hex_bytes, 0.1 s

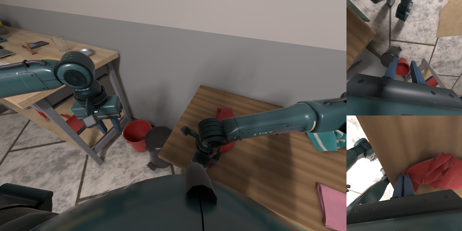R 107 479 202, 5 100 5, 52 -7 85, 3. L -205 347 258, 0 100 0, -99 0 -12, 34. Base. Camera 1294, 0 74 68, 100 0 0

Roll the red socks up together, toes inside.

8067DF807800800800FFC800800800800800800B12800800800
